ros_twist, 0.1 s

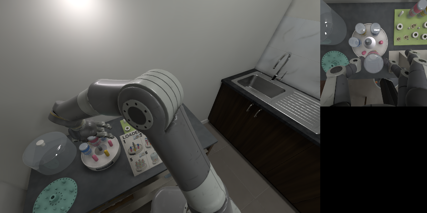R 410 515 292, 24 9 -97, 37 -93 1, 44, tips 0 -35 175, 30 95 177, 0 32 177, -30 94 176. Base. Camera 21 155 906, 71 -1 -70, -2 -100 0

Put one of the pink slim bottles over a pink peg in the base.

twist: {linear: {x: -0.060, y: 0.117, z: -0.167}, angular: {x: 0.00, y: 0.00, z: 0.19}}
gripper: {position: 0.029}
thumb: {thumb_x: 0.000, thumb_y: 0.000, thumb_z: 0.000}
index: {index_x: 0.000, index_y: 0.000, index_z: 0.000}
middle: {middle_x: 0.000, middle_y: 0.000, middle_z: 0.000}
ring: {ring_x: 0.000, ring_y: 0.000, ring_z: 0.000}
cmd_vel: {linear: {x: 0.000, y: 0.000}, angular: {z: 0.00}}
